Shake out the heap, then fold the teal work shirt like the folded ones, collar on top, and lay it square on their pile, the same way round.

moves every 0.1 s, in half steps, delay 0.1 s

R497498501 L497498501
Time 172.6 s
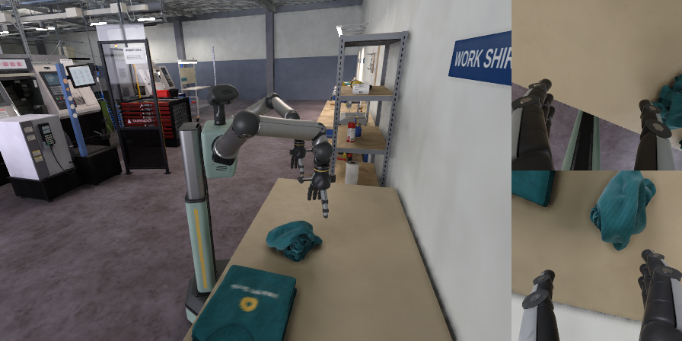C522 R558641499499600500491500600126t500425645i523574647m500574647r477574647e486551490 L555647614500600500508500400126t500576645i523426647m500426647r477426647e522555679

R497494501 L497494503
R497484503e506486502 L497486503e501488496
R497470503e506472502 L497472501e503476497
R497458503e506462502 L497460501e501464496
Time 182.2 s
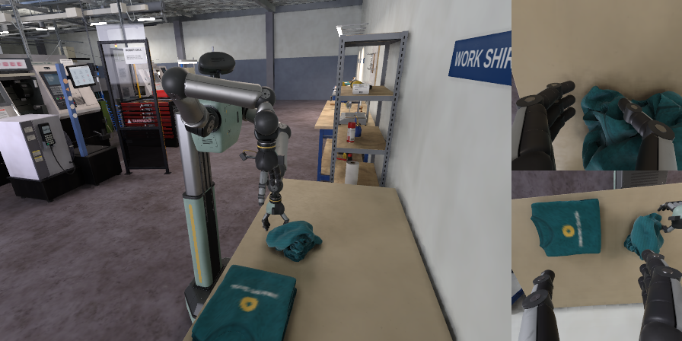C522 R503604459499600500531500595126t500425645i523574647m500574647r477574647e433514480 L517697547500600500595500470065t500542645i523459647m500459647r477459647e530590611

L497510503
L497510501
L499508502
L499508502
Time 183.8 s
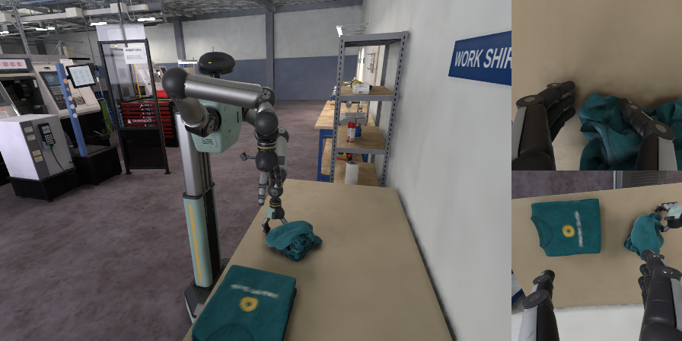C522 R503604459499600500531500595126t500425645i523574647m500574647r477574647e433514480 L517703547500600500595500470064t500542645i523460646m500460646r477460646e527595611

hold
Lt500497500i500503500m500503500r500503500
L499500502t500495499
L499502502t500499500i500501500m500501500r500501500
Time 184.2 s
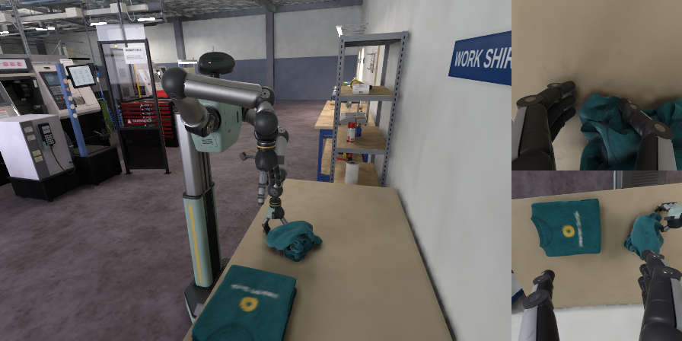C522 R503604459499600500531500595126t500425645i523574647m500574647r477574647e433514480 L517703547500600500595499470063t500541645i523461646m500461646r477461647e527595611

Lt500498500i500501500m500501500r500501500
Lt500491499i500505500m500505500r500505500
Lt500481497i500510499m500510499r500510499
Lt500475494i500514498m500514498r500514498
Lt500480495i500512498m500512498r500512498
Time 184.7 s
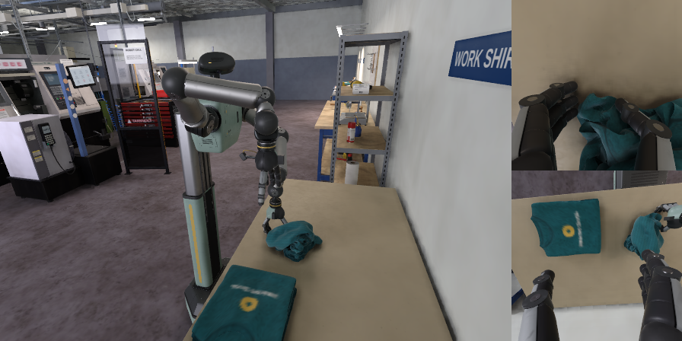C522 R503604459499600500531500595126t500425645i523574647m500574647r477574647e433514480 L517704547500600500595499470045t500530644i523467646m500468646r477468646e527596611

Lt500490498i500508499m500508499r500508499
L497500503t500499501i500505500m500504500r500504500
L497502503t500503503i500503501m500502501r500502501
L499502502t500504503i500501501
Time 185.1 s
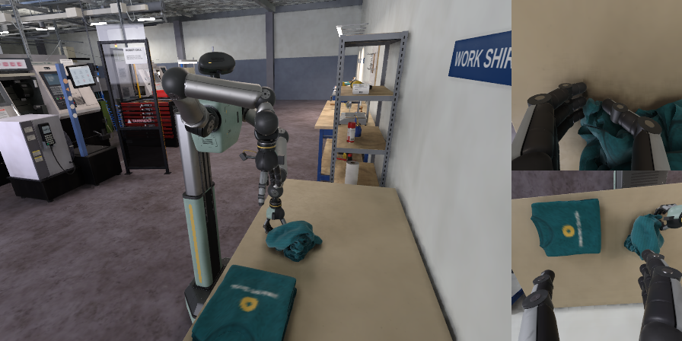C522 R503604459499600500531500595126t500425645i523574647m500574647r477574647e433514480 L516704547500600500595500470022t500518641i523477645m500478645r477477645e527596611

Lt500504502
Lt500504502i500500501m500500501r500500501
Lt500505502i500499501m500499501r500499501
Lt500508502i500496501m500496501r500496501
Lt500513503i500492501m500491501r500492501
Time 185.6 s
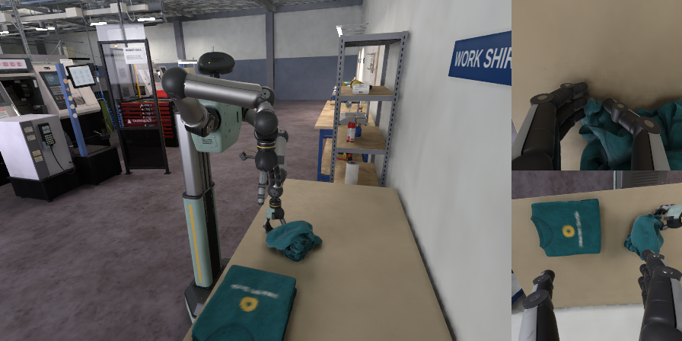C522 R503604459499600500531500595126t500425645i523574647m500574647r477574647e433514480 L516704547500600500595500470023t500519642i523478646m500478646r477478646e527596611

L499502504t500514503i500490501m500490501r500490501
L499502504t500514502i500490501m500490501r500490501
Lt500512501i500492500m500492500r500493500
L501502504t500511501i500494500r500495500
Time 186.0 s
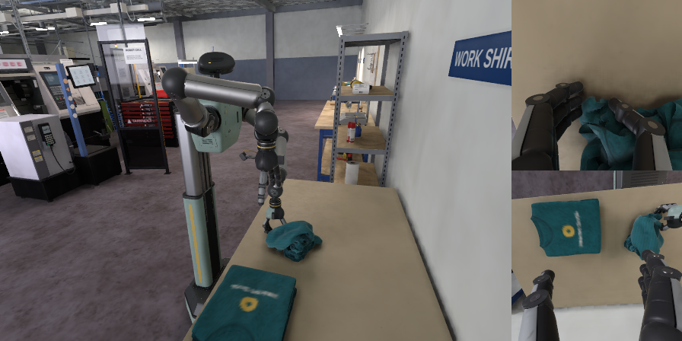C522 R503604459499600500531500595126t500425645i523574647m500574647r477574647e433514480 L516703547500600500595500470040t500528644i523470646m500470647r477470647e527596611

Lt500509501m500496500
Lt500500501i500503500m500503500r500503500
Lt500493500
Lt500481496i500510499m500510499r500510498
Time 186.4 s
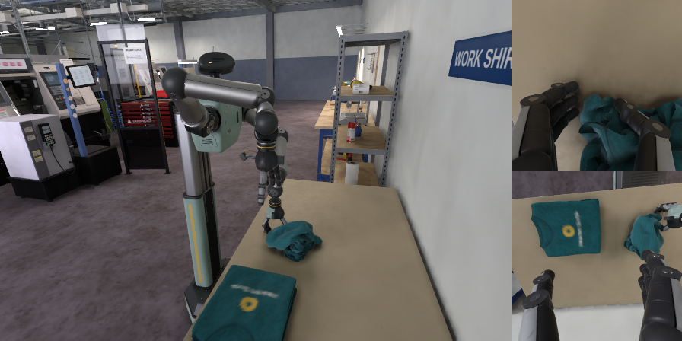C522 R503604459499600500531500595126t500425645i523574647m500574647r477574647e433514480 L516703547500600499595499470051t500535645i523466646m500466647r477467647e527595611

Lt500471491i500514497m500514497r500514497
Lt500474491i500514497m500514497r500514497
Lt500486496
Lt500499502i500504501m500504501r500504501
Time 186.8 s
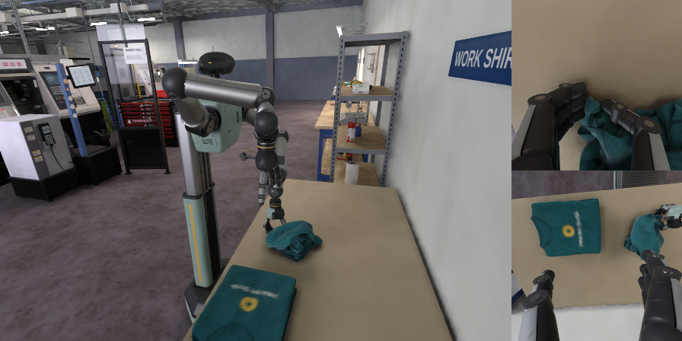C522 R503604459499600500531500595126t500425645i523574647m500574647r477574647e433514480 L517704547500600500595500470016t500513639i523479644m500479644r477479644e527596611

L499500502t500508506i500499502m500500502r500500502
L499502502t500511506i500497502m500497502r500498502
L499504502t500508504i500498502m500498502
Lr500499501
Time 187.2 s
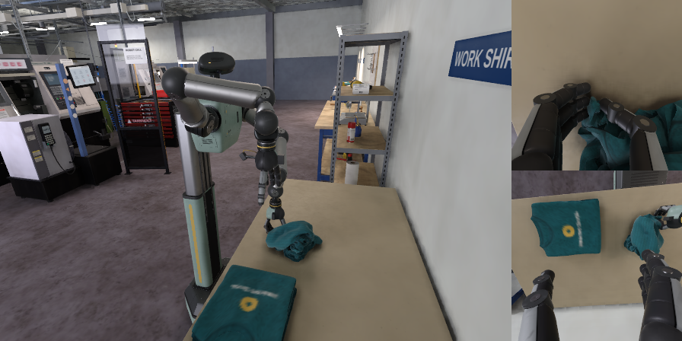C522 R503603459499600500531500595126t500425645i523574647m500574647r477574647e433514480 L517704547500600500595500470014t500514642i523482645m500482645r477483645e527596611

L499504504r500499501
L499502504t500504502i500498501r500498501
Lt500507502i500495501m500495501r500496501
Lt500511502i500492501m500492501r500493501
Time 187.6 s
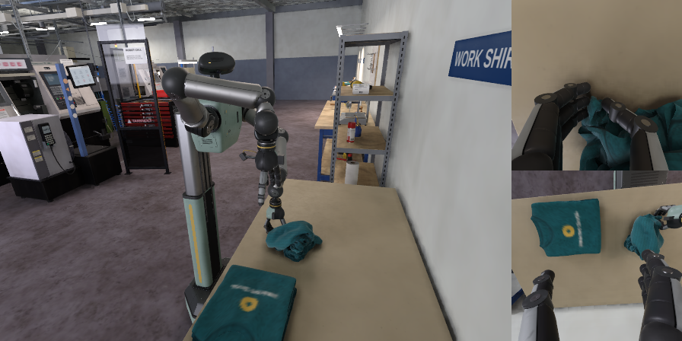C522 R503604459499600500531500595126t500425645i523574647m500574647r477574647e433514480 L517704547500600500595500470016t500516643i523482646m500482646r477482646e527596611

Lt500512502i500492501m500492501r500492501
Lt500512502i500492501m500492501r500492501
Lt500510501m500494500r500494500
L499502504t500509501i500495500m500495500r500495500
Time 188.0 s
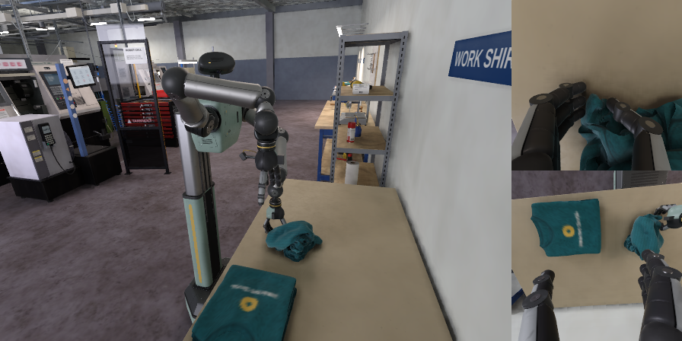C522 R503604459499600500531500595126t500425645i523574647m500574647r477574647e433514480 L516704547500600500595500470032t500525644i523475646m500475647r477475647e527596611

Lt500508501i500496500m500496500r500496500
Lt500502501i500499500m500499500r500499500
Lt500492498i500505499m500505499r500505499
L501502504t500481495i500511498m500510498r500511498
Lt500472489i500516496m500515496r500516496
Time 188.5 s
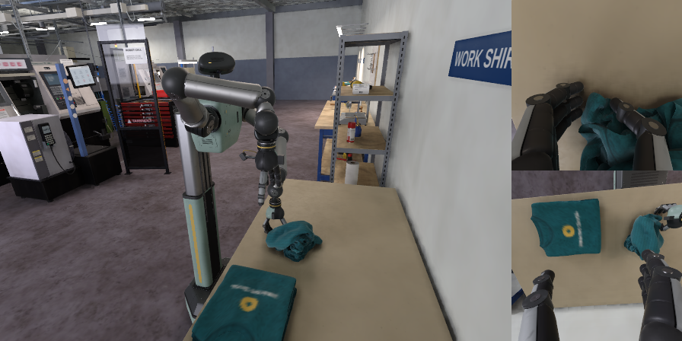C522 R503604459499600500531500595126t500425645i523574647m500574647r477574647e433514480 L516703547500600500595499470039t500529644i523473646m500472646r477472647e527596611

Lt500477491m500513497r500513497
L499500502t500488496i500508498
Lt500500503i500502501m500503501r500502501
L497502503t500506506m500500502
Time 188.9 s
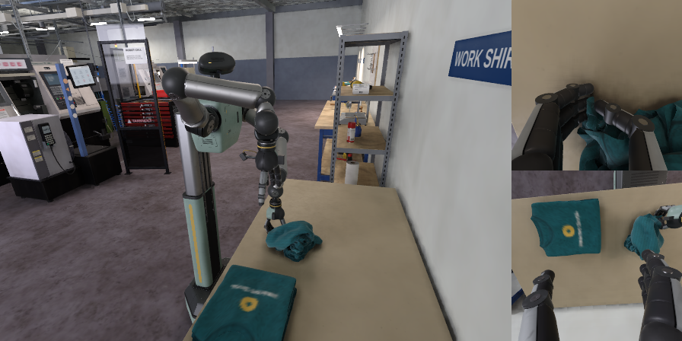C522 R503604459499600500531500595126t500425645i523574647m500574647r477574647e433514480 L517704547500600500595500470002t500505637i523488643m500485643r477487643e527596611

Lt500507505i500498503r500498502
L499504502t500506504
Lt500505503m500498502
L499504502t500507502i500495502m500496502r500496502
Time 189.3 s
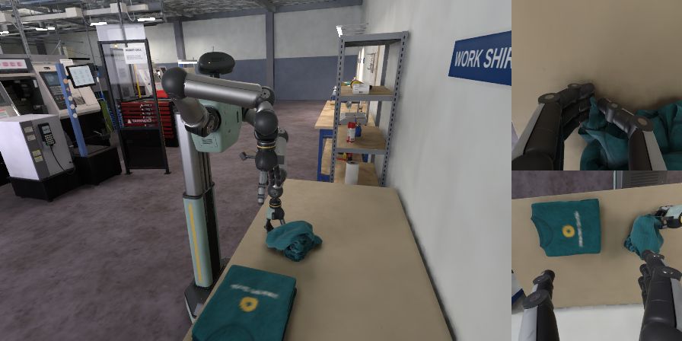C522 R503603459499600500531500595126t500425645i523574647m500574647r477574647e433514480 L516704547500600500595500470006t500510642i523488644m500486644r477487645e526596611

Lt500511503i500492502m500493502r500493502
L499502502t500512503i500491502m500492502r500493502
Lt500511503i500491502m500492502r500492502
Lt500510502i500492501m500493501r500494501
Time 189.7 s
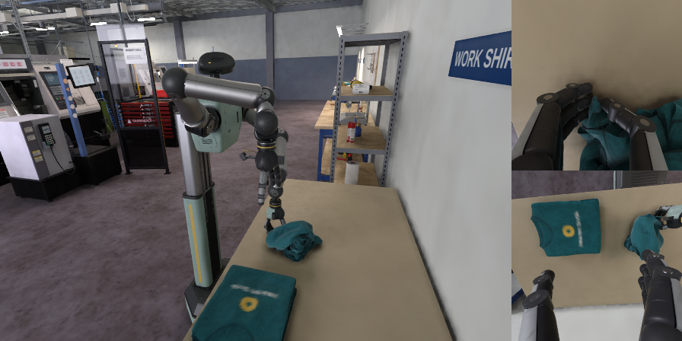C522 R503604459499600500531500595126t500425645i523574647m500574647r477574647e433514480 L517704547500600500595500470017t500517644i523483646m500482646r477482646e526596611

Lt500509502m500494501r500494501
L500504506t500509502i500495501
L500502506t500503501i500498501m500498501r500499501
Lt500494498i500503499m500503499r500504499
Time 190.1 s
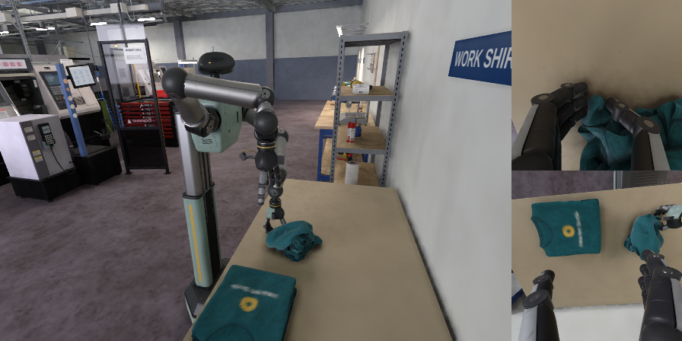C522 R503604459499600500531500595126t500425645i523574647m500574647r477574647e433514480 L516703547500600500595500470028t500523645i523477646m500477647r477477647e527596611

Lt500484495i500508498m500508498r500509498
Lt500476490i500512496m500513496r500513495
Lt500474487i500515495m500515495r500515495
Lt500481490m500512496r500512496
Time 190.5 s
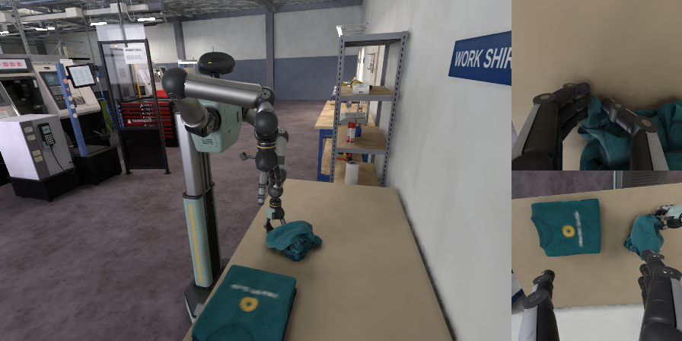C522 R503604459499600500531500595126t500425645i523574647m500574647r477574647e433514480 L517704547500600500595500470011t500512641i523483645m500484645r477485645e527596611

L497500501t500491497i500507499m500508498r500507499
L497502501t500496500i500501502m500507499r500502501
Lt500499502i500497503m500506500r500499502
L499504504t500502502i500496502m500505500r500499501
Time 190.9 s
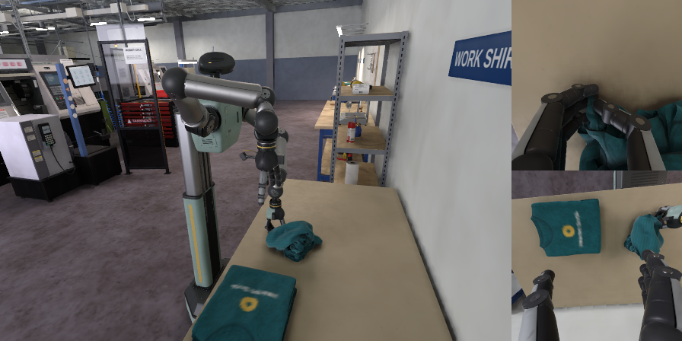C522 R503603459499600500531500595126t500425645i523574647m500574647r477574647e433514480 L517704547500600500595500470000t500504639i523493643m500486645r477492644e526596611

L499504504t500501502
Lt500501502i500498501m500504500
L501502503t500496499i500502500m500506499r500503499
L501502503t500490495i500506499m500509498r500506498
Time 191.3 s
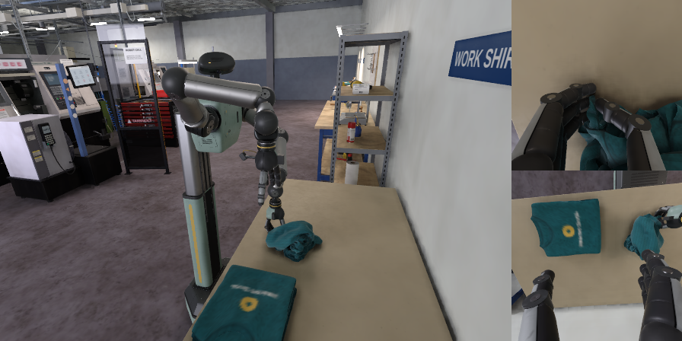C522 R503604459499600500531500595126t500425645i523574647m500574647r477574647e433514480 L516704547500600500595500470001t500506641i523490644m500487645r477491644e526596611

Lt500482490i500510496m500514495r500510496
Lt500480487i500510495m500516494r500511495
Lt500480487i500508496m500517494r500510496
Lt500480487m500518494
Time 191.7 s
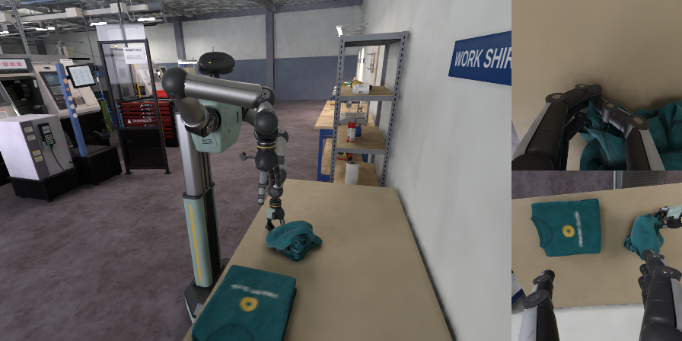C522 R503604459499600500531500595126t500425645i523574647m500574647r477574647e433514480 L517704547500600500595500470000t500504641i523500641m500486645r477497643e527596611

Li500502500r500507497
L499502504
hold
Li500501500r500506497
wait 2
R498498506500496500500 L501480504
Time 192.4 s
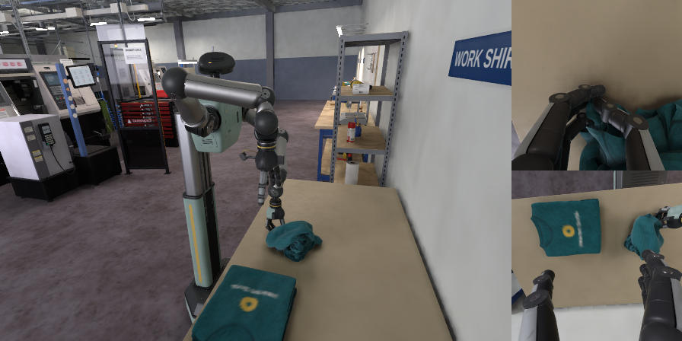C522 R503604459499600500531500595126t500425645i523574647m500574647r477574647e433514480 L517704547500600500595500470000t500503640i523503640m500486646r477499642e527596611

R498500506500490500500e506488508 L502456507m500519493
R498500508498484499500e507480513 L506428508t500482488m500521492r500505498
R496498511498480499500e503486509 L507410511t500483489i500501500
R496498511501478498500e501494504 L509400511
